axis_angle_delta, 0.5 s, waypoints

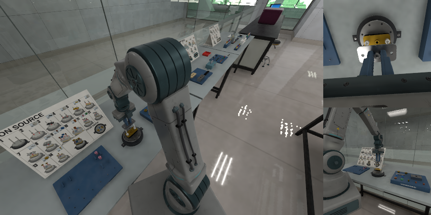R 457 145 158, 1 0 -100, 50 -87 1, 13. Base. Camera -1 120 698, 65 -26 -71, -37 -93 0

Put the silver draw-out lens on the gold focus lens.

position: -0.1 0.0 -0.8; rotation: 0.99 0.13 0.05 0.5; gripper: 0.7
base: 0.0 0.0 0.0
